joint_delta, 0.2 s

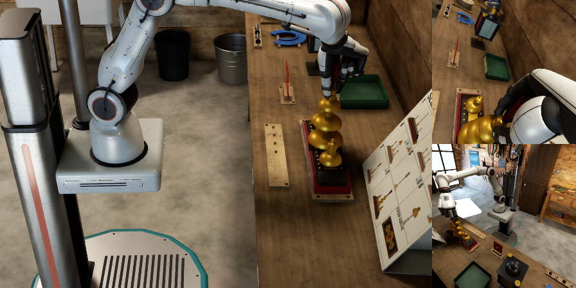R joints 15 20 80 12 84 -103, 664 -26 239, -2 0 -100, 57 82 -1, 16, tips 21 47 176, 34 84 178, 9 85 177, -14 57 87, -30 57 78. Torso joints 440. Base. Camera 325 -1452 1040, 1 82 -57, 100 -2 -1

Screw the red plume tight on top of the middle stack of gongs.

R483422603528316733485t502520494i498492497m499491497r500501496l500501497 B500500500
